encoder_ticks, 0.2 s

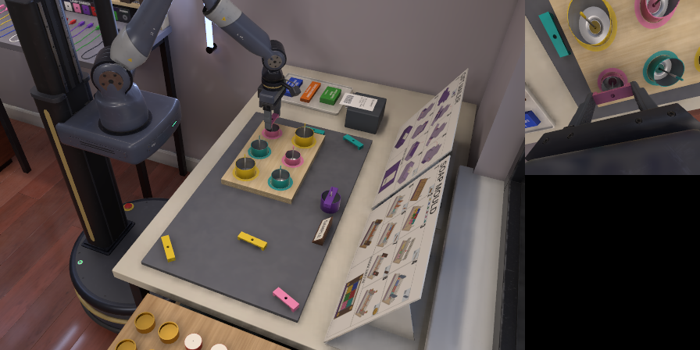R joints -28 45 89 0 46 28, 465 215 89, 0 0 -100, 0 -100 0, 65. Torso joints 510. Base. Camera 915 -949 971, -29 69 -67, 92 38 0
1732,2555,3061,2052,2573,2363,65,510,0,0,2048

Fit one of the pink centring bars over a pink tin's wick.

1731,2563,3062,2051,2564,2364,61,510,0,0,2048
